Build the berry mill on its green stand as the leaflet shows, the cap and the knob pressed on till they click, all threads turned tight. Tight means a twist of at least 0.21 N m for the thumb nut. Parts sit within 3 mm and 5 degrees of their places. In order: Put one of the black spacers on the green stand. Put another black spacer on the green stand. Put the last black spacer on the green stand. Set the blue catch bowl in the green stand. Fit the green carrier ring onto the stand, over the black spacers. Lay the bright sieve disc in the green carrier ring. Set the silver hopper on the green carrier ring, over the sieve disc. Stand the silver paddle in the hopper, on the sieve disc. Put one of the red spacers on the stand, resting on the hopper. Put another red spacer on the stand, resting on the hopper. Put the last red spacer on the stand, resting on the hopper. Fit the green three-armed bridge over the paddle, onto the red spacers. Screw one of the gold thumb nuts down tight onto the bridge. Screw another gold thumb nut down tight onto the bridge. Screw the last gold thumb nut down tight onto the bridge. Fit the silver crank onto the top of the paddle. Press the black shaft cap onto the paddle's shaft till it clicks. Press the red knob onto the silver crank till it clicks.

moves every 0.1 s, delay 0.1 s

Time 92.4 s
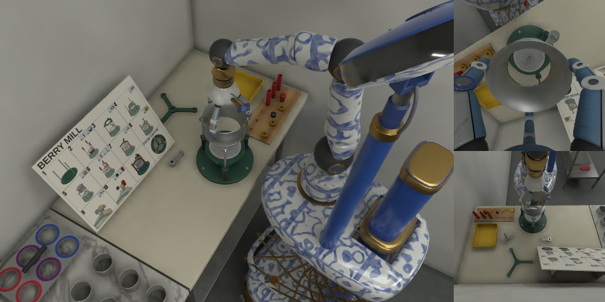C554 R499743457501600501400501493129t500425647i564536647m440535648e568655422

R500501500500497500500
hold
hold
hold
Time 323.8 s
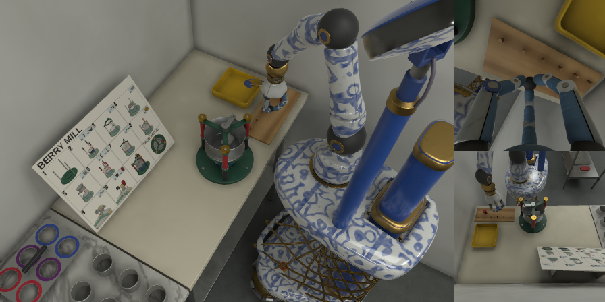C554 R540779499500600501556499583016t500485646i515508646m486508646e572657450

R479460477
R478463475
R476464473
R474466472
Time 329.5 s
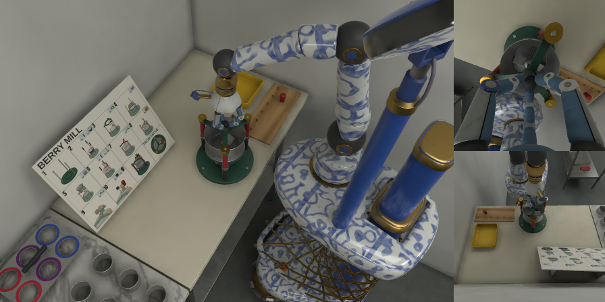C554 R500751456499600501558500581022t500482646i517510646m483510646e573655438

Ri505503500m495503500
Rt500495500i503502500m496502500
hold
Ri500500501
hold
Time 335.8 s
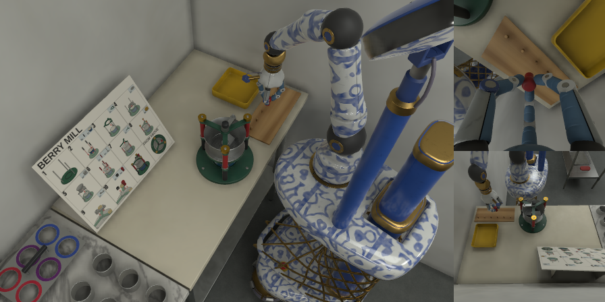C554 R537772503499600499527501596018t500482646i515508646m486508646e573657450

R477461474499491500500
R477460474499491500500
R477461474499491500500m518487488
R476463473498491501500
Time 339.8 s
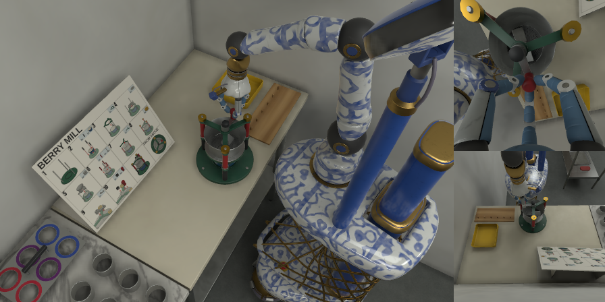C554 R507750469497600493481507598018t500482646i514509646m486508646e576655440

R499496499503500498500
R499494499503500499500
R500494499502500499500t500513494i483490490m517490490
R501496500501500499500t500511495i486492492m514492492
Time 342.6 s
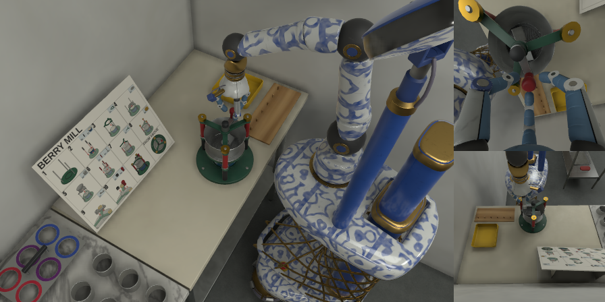C554 R506748469499600496480503598041t500471646i524514646m476514646e576655440

R502470499t500484500i514508500m486508500
R504465498i511506500m489506500
R511462496
R520461493i503502500m497502500
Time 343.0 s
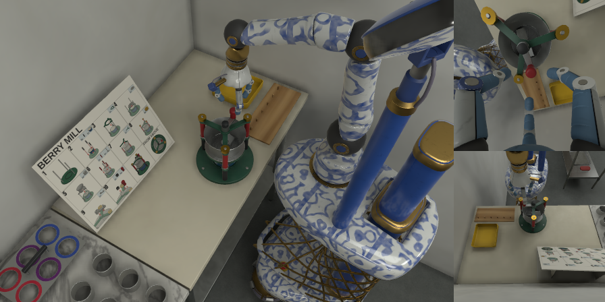C554 R508734468499600497480503598071t500456646i538522646m462522646e582654437

R527467490
R529473488
R525480490
R520485492
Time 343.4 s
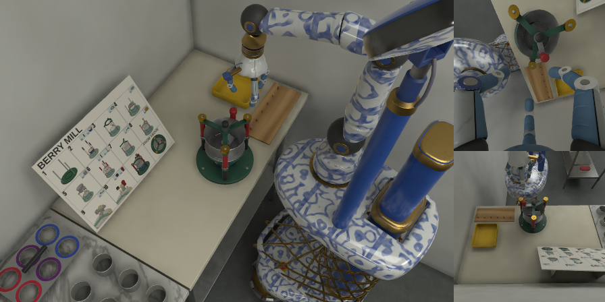C554 R521721463498600497480503598073t500456646i539522646m461522646e595654431

R511492496
hold
hold
hold
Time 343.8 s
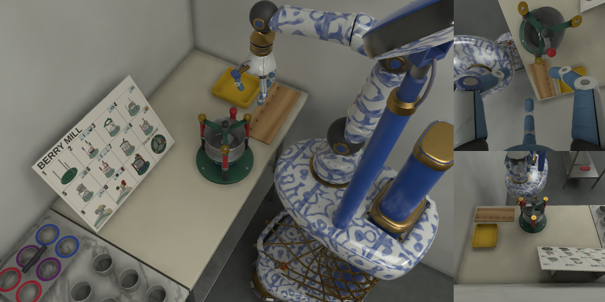C554 R522719462499600496480503598073t500456646i539522646m461522646e597654429

hold
hold
hold
hold
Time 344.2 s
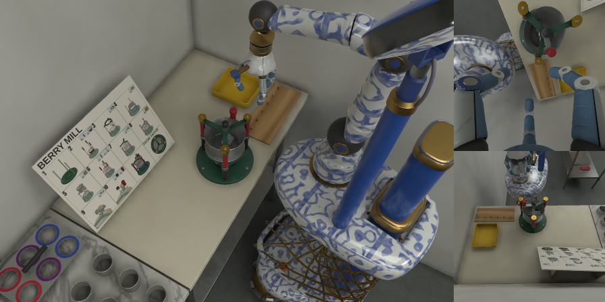C554 R522719462499600496480503598073t500456646i539522646m461522646e597654429

hold
hold
hold
hold
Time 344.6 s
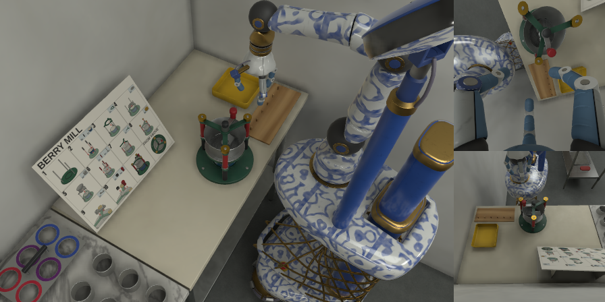C554 R522719462499600496480503598073t500456646i539522646m461522646e597654430

done
